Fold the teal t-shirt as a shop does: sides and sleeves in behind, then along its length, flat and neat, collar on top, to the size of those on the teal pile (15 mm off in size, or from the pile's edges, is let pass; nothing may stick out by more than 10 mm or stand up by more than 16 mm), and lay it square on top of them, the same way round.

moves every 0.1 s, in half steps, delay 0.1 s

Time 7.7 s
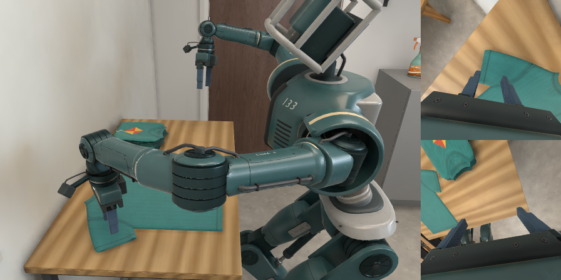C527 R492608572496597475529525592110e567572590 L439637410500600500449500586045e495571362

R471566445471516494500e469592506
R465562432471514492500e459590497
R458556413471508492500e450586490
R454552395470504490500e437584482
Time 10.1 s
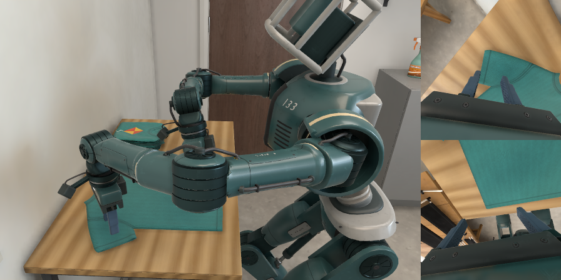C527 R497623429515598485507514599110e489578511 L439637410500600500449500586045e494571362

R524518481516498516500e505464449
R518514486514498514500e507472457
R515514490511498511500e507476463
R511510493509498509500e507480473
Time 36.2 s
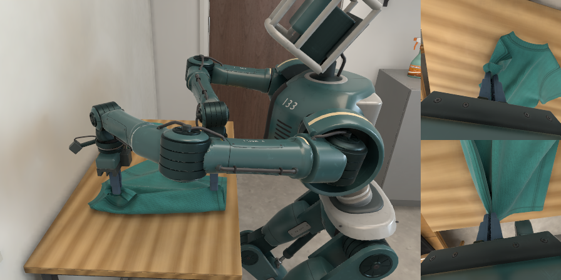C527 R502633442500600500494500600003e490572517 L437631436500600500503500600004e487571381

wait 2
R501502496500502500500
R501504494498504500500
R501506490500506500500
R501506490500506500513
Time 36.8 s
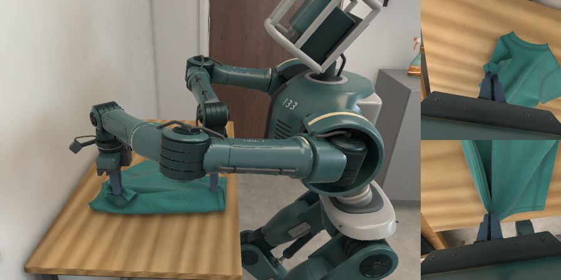C527 R502633441500600500496500600003e490572516 L437631436500600500503500600004e487571382

R501506490
R501506494500500500510
R500506498
hold
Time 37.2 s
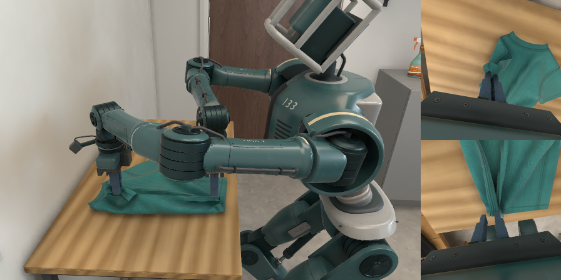C527 R502635439500600500498500600017e490573514 L437631436500600500503500600004e487571382

R498504500
hold
R500502500
hold
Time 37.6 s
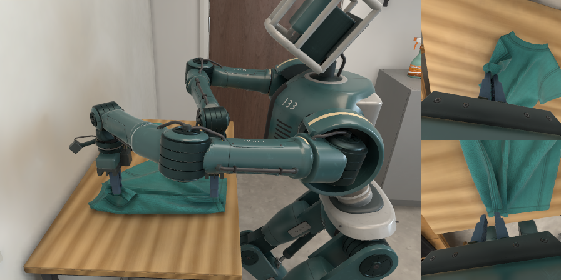C527 R502635439500600500498500600017e490573514 L437631436500600500503500600004e487571382

hold
hold
R495510505512502500504
R487520508522504501508
R485524508530506500500e503490447
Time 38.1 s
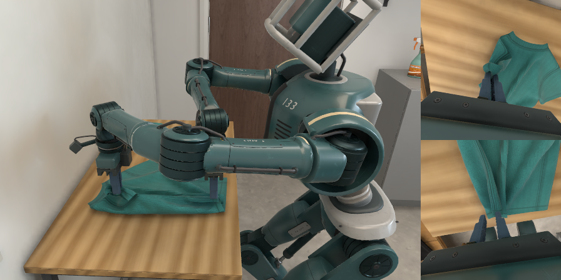C527 R501637440500600508499492600025e490573510 L437631436500600500503500600004e487571382

R485522508532506500500
R489520506534504500500
R491520505532504498500
R495518505524502499500
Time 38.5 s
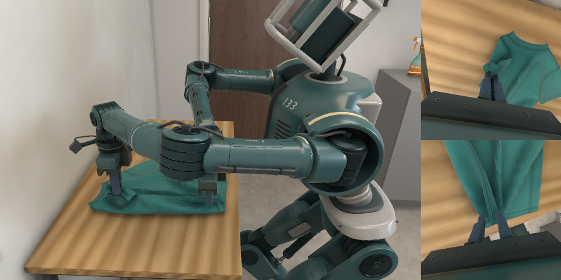C527 R498642442501595531503469595025e491573498 L437631436500600500503500600004e487570382

R497514506514500500503
R499510504
R499508504502500500495
hold
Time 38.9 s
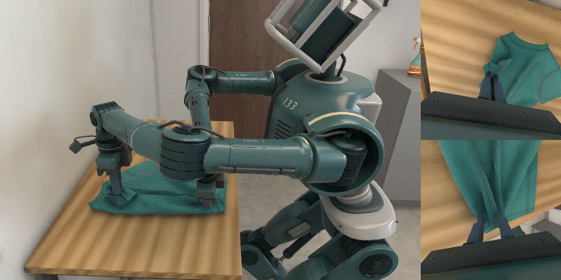C527 R497644443501593537503463593023e491574495 L437631436500600500503500600004e487570382

R501500504500500500490
hold
R500498502
hold
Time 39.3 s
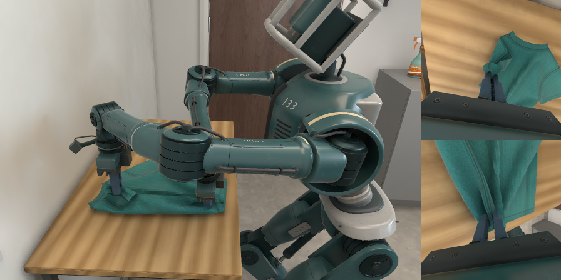C527 R497644443501593537503463593013e491574496 L437631436500600500504500600004e487570382

R500500500500500500493
R500500500500500500493
hold
R500500500500500500495
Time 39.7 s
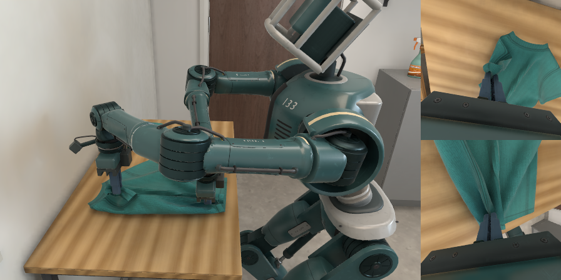C527 R497644443501593537503463593003e491574496 L437631436500600500503500600004e487570382

hold
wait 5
R501490496498500500500 L500500498500498500500
R501480494496500501500 L499500496500496500500
R501476490494500501500 L499500494500494500500
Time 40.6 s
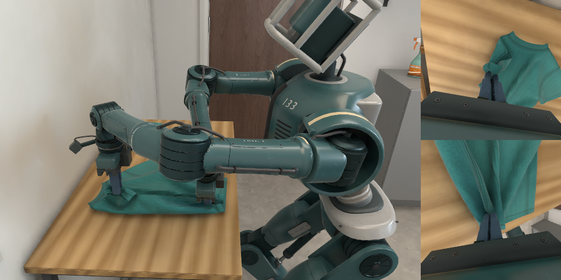C527 R498643443501593536503464593002e491573496 L437631436500600500503500600004e487570381

R502476486494500501500 L499500492500494500500
R504476481494500501500 L498500488500492500500
R503480477494500501500 L500500484500492500500
R503486473492500499500 L499502480500488500500
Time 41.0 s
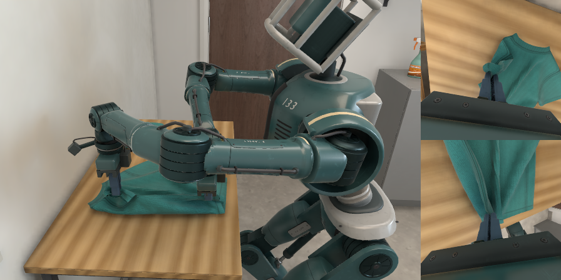C527 R498638440501595533503467594002e492571496 L437631434500600500498500600004e488570379

R504492467492500499500 L499504474500482500500
R503496461492500499500 L499510464500476500500
R502498455492500501500 L498516454500474500500
R503500457492500501500 L498520454500476500500
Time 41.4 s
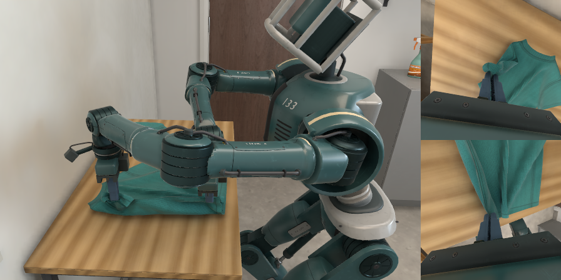C527 R499636432501596527503473596002e493572491 L437632428500600500484500599004e489571374

R503504459492500501500 L499520460500476500500
R501512462494500501500 L499522464498476500500
R503520461494500501500 L500524466498476500500
R504524465e509510473 L500526470500478500500e508502483
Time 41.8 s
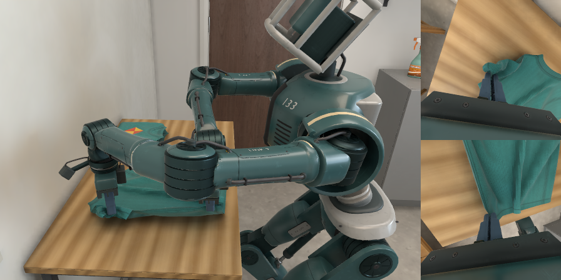C527 R499638424501597523503477597002e495574485 L436637419500600500467500594004e491573369

R502524471496500501500e509508475 L501526474500480500500
R501524476496500501500 L501524478500484500500
R501522480494500501500 L500522482500488500500
R502520484e501528494 L500520484500490500500
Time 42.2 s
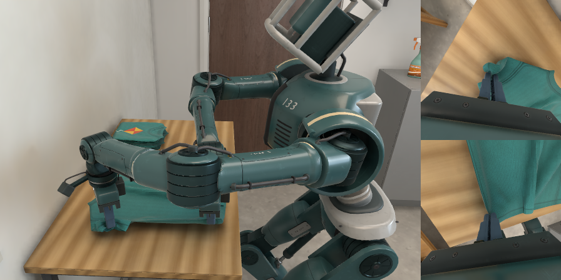C527 R500643418500598520503480598002e496576481 L437642414500600500455500589004e492574366

R500518486496502501500e499538496 L498520488500492500500
R500518488e502542500 L499518490500492500500
R499516492496500501500e500534500 L499516492500494500500
R499510496e500520500
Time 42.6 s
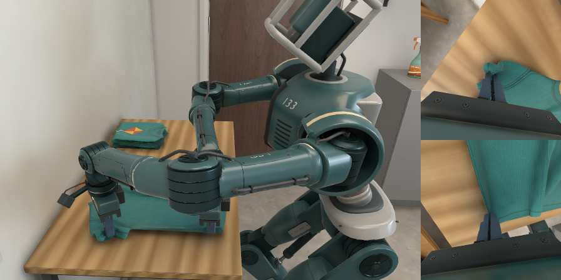C527 R500647415500598518504482598002e496584481 L436646411500600500449500586004e493576365

hold
hold
hold
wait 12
R500498502500500498514
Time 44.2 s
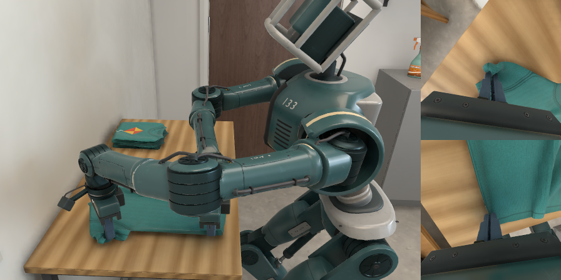C527 R500647415500599517504483598002e496585481 L436647411500600500449500586004e493576365

R500494502500500498520
R500486502
R501478504498500500500
R497464510494502501500
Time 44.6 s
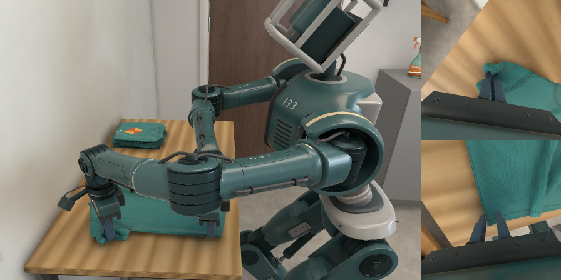C527 R500645415501599517503483599022e496584482 L436647411500600500449500586004e493576365

R494454517492504501500
R489460528492506501500
R485470538492508501500
R480476547494510501500
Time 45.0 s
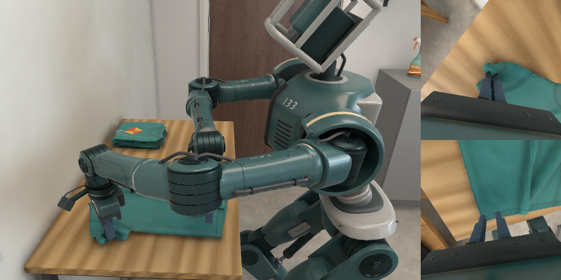C527 R498637421501599510508490599022e492580491 L436647411500600500449500586004e493576365

R479476553494512501500
R475476560492512501500
R470476566492514501500
R467480571492516501500e494492592
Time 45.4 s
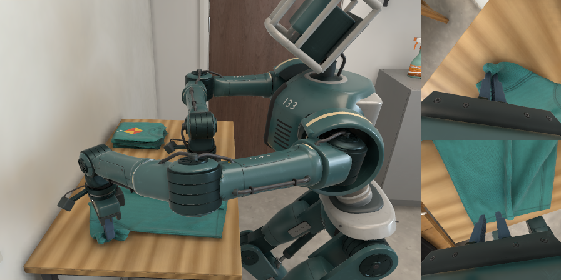C527 R493632433500600505516495599022e489579506 L436647411500600500449500586004e493576365

R465486575492518501500e500492593 Le500500500
R464494579494520501500
R460500584498522500500
R456498584500526500500
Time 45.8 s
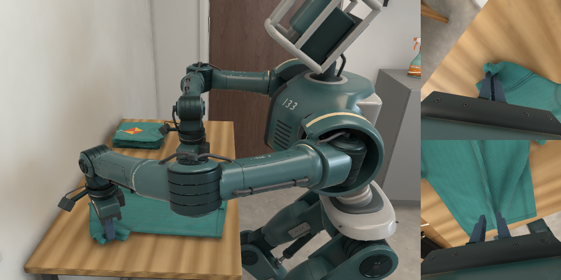C527 R485630449500600500530500595022e490578525 L436647411500600500449500586004e493576365

R455502587502528500500
R455502587502526500500
R454504585500526500500
R454504581500526500500
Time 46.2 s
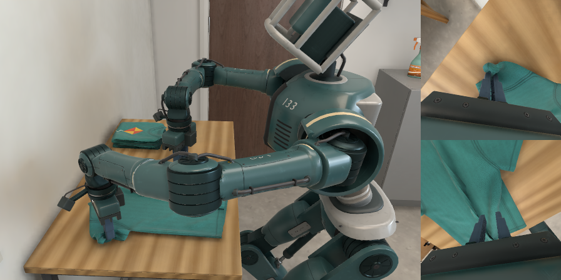C527 R476630467500600500548500588022e494580540 L436647411500600500449500586004e493576365

R453504577500524500500e523496552
R457506570502522500500
R458508566502524500500
R461518557500522500500
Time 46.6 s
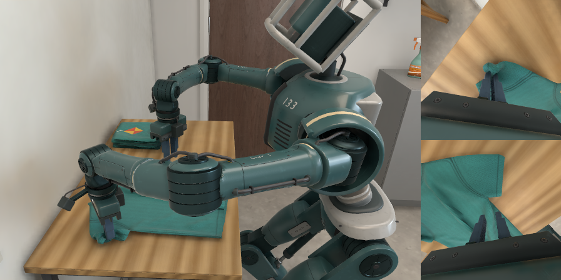C527 R466632482501600500563499578022e499580550 L436647411500600500449500586004e493576365

R462524551500520500500
R467528545500516500500
R474524534500514500500
R484514520
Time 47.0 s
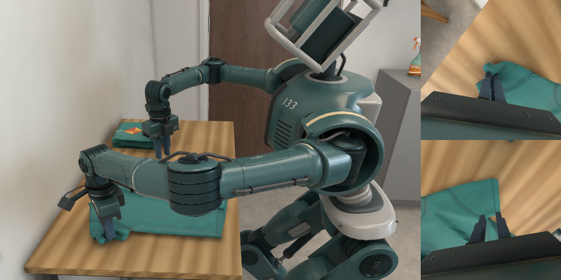C527 R459637491501600500572499569022e501582554 L436647411500600500449500586004e493576365

R495506507
hold
R500500500
R500500500
R500508500500502500500
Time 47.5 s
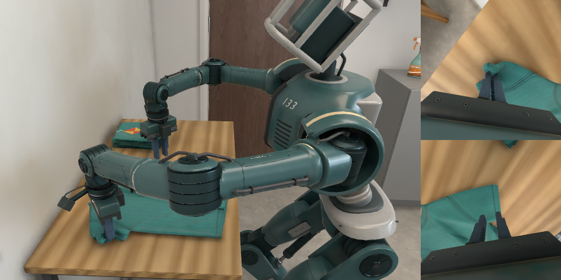C527 R459637492501600500573499569022e501583555 L436647411500600500449500586004e493576365

R498518502500504502500
R499526504
R497528504500504500500
R496530502500504500500
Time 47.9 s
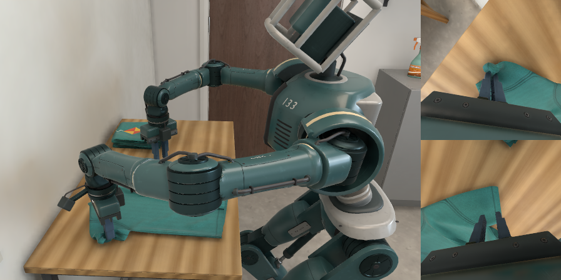C527 R458642493500600500574500567022e502585555 L436647411500600500449500586004e493576365

R496530502500504500500
R498528502500504502500
R499522504500504502500
R500514502
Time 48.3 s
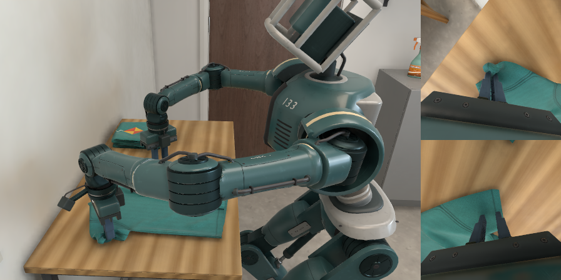C527 R458648494500600500576500565022e502588555 L436647411500600500449500586004e493576365

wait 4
R500500500
R500502500
R500504500
hold
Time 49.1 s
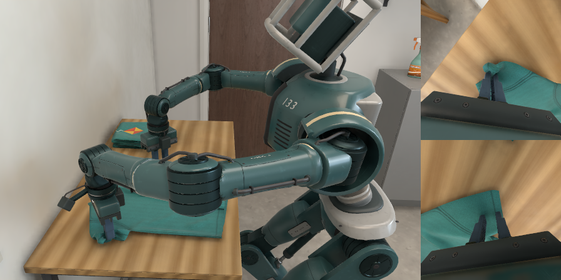C527 R458649494499600500576500564022e502588555 L436647411500600500449500586004e493576365

R500504500
hold
R500504500
hold
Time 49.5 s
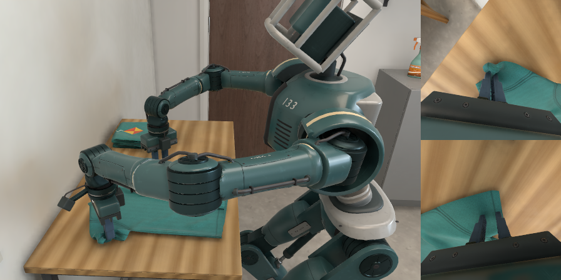C527 R458649494499600500576500564022e502589555 L436647411500600500449500586004e493576365

R500504500
hold
R500504500
R498504502
R495504509500498500500
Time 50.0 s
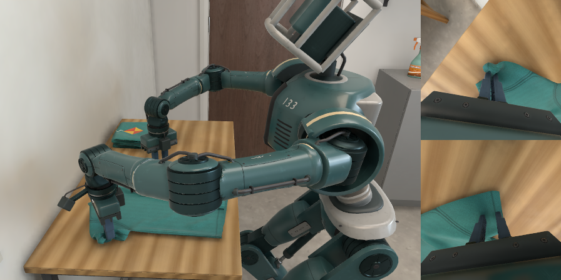C527 R458650494499600500576500564022e502589555 L436647411500600500449500586004e493576365

R490502513500494498500
R488502516500494498500
R486504518500492500500
R484502518500492500500
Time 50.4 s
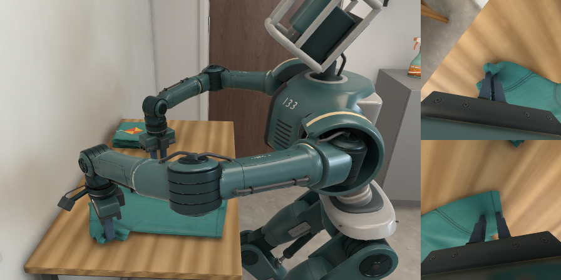C527 R456650496500600500574500567022e502589556 L436647411500600500449500586004e493576365

R482502518500492500500
R480502519500492500500
R480502517500490500500
R480502517500490500500
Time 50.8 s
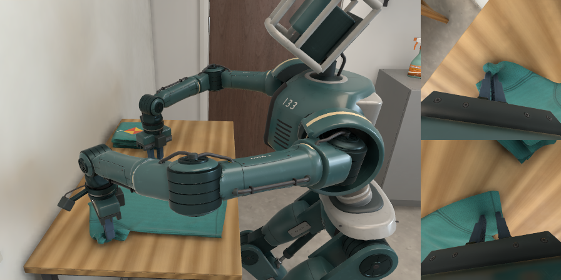C527 R452650500500600500570500572022e502589556 L436647411500600500449500586004e493576365

R479502513500490502500
R481502510500490502500
R481502509500490500500
R481502509500490500500
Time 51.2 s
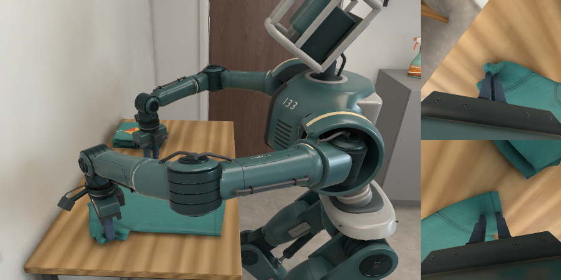C527 R448650502500600500564500577022e502589555 L436647411500600500449500586004e493576365

R481502507500492500500
R482502504500492502500
R484502504500494500500
R486502504500494500500
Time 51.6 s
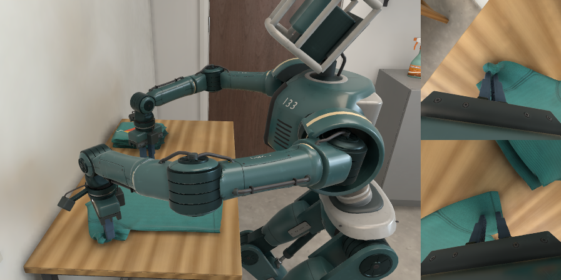C527 R445650503500600500559500581022e501589553 L436647411500600500449500586004e493576365

R490502501
hold
hold
R498502500
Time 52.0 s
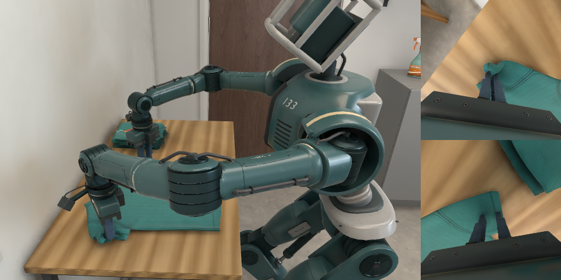C527 R443650503501600500558499582022e500589552 L436647411500600500449500586004e493576365

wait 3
R500502500498498502500 L503504496500500500510
L505506491500500500524
R500500500 L506504487
R500498500 L508502487500500500527
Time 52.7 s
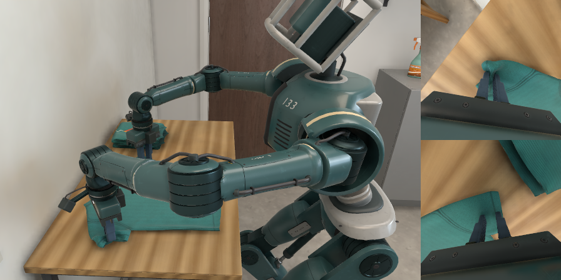C527 R443650503500600500557500582022e501589553 L437648410500600500449500586020e493576363

R500494500 L508500487
R500488500 L508498487500500500517
R500482500 L506494487
R500476500 L505486489
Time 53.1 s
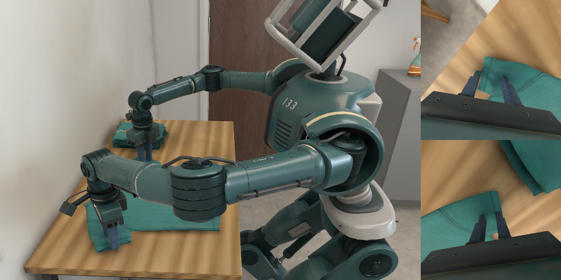C527 R443648503500600500557500582022e501588553 L439647407500600500449500586050e495575360

R500470500 L505472495
R502464500 L508462499500500500497
R514468496500496500500 L517466504500504500500
R527476492500490500497 L527476509500508500492
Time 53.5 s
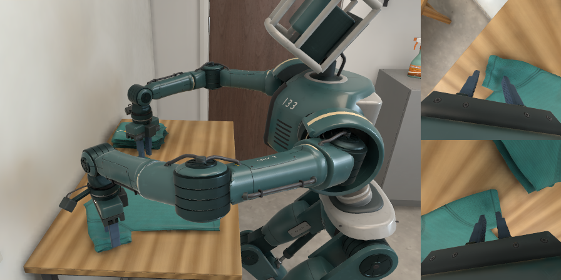C527 R444642503500600500557501582022e501585554 L440641406500600500449500586047e496572358

R537480489500486500500 L538480513500512500500
R545478486500484500495 L542478515500514498495
R551478485500484500500 L546478514500516498500
R555480485500482500500 L552480515500516500493
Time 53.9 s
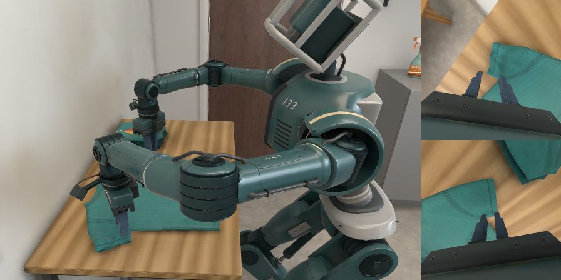C527 R452637501499600500548501588016e504584558 L448637409500600500457500590036e499570355

R558484480500482500500e510486515 L559484517500518500500
R562490478500482498500 L561488516500518500497
R566498477500482498500 L565496516500518498500
R570502477500482500497 L566500514502516498496
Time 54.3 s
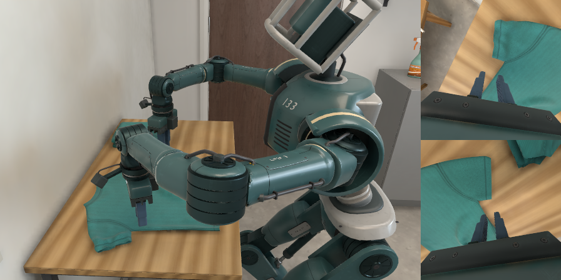C527 R464634497499600500536501593016e506582561 L461634413499600500469500595026e502569351

R573506474500482500500 L571504515502516498500e514492484
R573506472502484498500 L572506515500516500496
R573510470502484498500 L575508517500518500500
R571512471500484500500 L572510515500516498497
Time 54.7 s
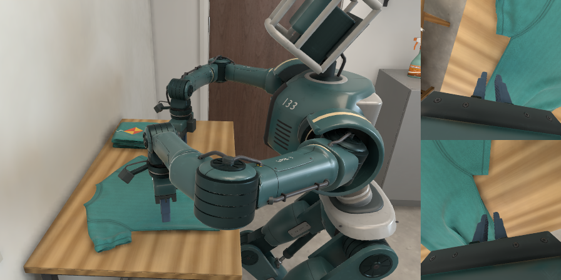C527 R480635491499600500524500597013e507583562 L475635416500600500481500598018e505568348

R567512473500484500500 L568510513500516498500
R563512476500484498500 L566512514500516500497
R556514479500486498500 L558514513502514500500
R550516479500488500500 L552516509500514498500
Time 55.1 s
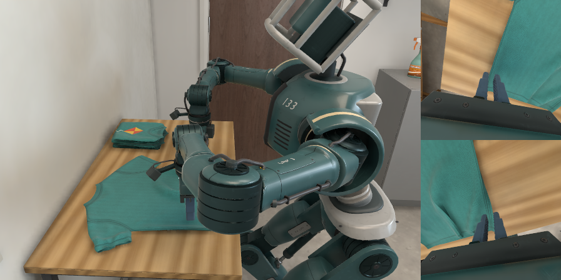C527 R493638486499600500513500599013e506585560 L490637419499600500493500600012e505569347

R542522482500488500500 L545520508500512498500
R536528485500490500500 L539526507500510500500e493504507
R531532488500492498500 L531530506500508500500
R523532491500494498500 L525528505500506500500
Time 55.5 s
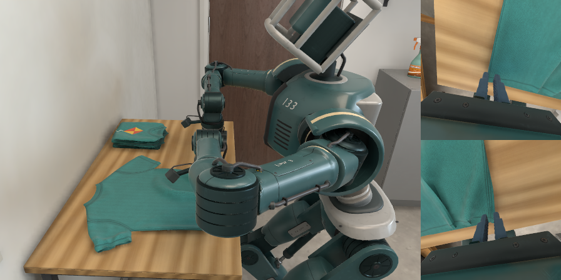C527 R502643482499600500505500600013e504589558 L499642421500600500501500600012e504570349

R513520494 L515518504
hold
hold
hold
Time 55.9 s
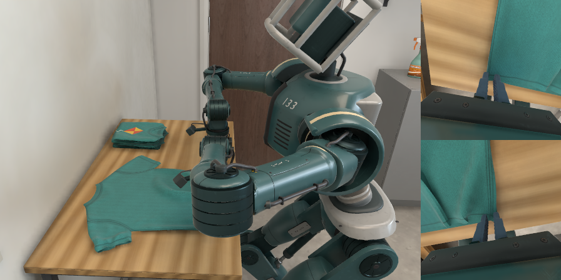C527 R505646481500600500503500600013e504590557 L501645421500600500503500600012e503571349

R498504500 L498506502500502498500
R500510500e500498498 L498512502
R500512500 L499516504
R500510498 L501512504
L500508502
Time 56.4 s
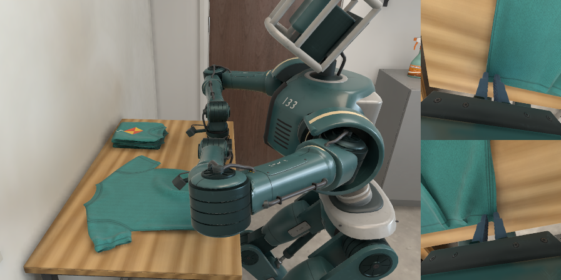C527 R505648481500600500503500600013e504590557 L501647422501600500504500600012e502573350

hold
R500500500
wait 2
R500502500
L500502500
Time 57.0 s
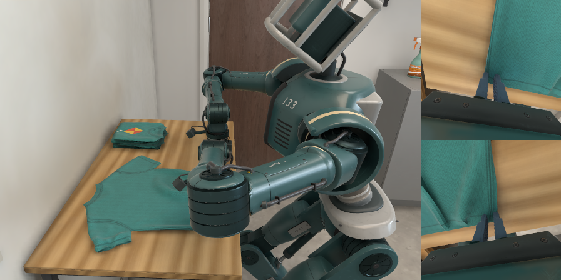C527 R505648481500600500503500600013e504591557 L501648422501600500503500600012e502573350

R500502500
R500502500 L500504500
R500504500
L500502500
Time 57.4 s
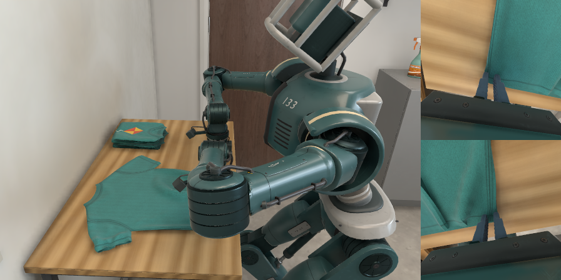C527 R505649481500600500503500600013e504591557 L501649422501600500503500600012e502573350

R500502500502500502497 L500502500
R500502500 L500504500
R500502500500500500500
R500502500 L500504500
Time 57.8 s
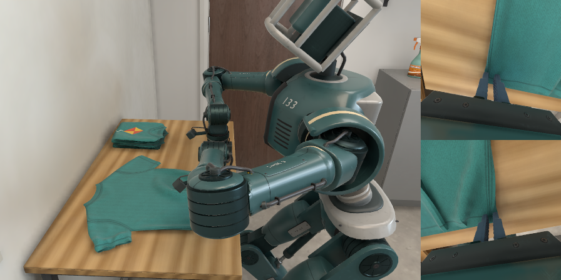C527 R505649481499600500503500600010e503591557 L501649422501600500503500600012e502573351

R500502500
R500504500 L500502500
R500504502
R501502506 L500502498
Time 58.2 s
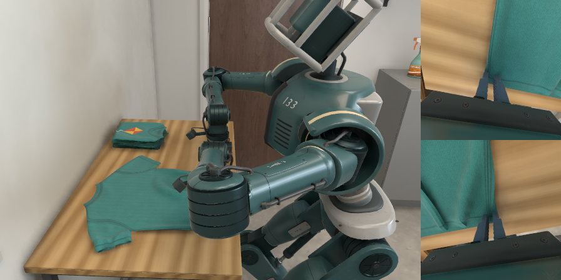C527 R505650481499600500503500600011e504591557 L501649422501600500503500600012e502573351

R501502508
R501502510 L502502498
R501502510 L501502496
R502502512 L501502494
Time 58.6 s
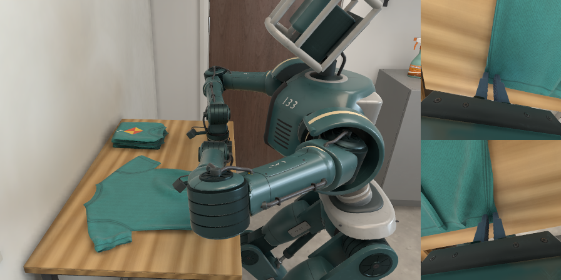C527 R505650483499600500503500600010e505591559 L501649422500600500504500600012e502573350

R502502514 L501502494500500500500
R502502514 L501502496
R502502514 L501502496
R502502514 L503502494500500500500
